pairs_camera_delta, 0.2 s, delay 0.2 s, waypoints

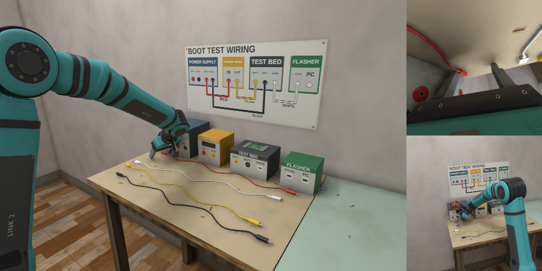R -195 79 1085, -41 57 71, -74 24 -63, 74. Camera 439, -3 -95 -33

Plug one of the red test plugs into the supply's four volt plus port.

position x=+0 y=+0 z=+0 rotation rx=-0.3 ry=-0.6 rz=+0.2 grip=-74
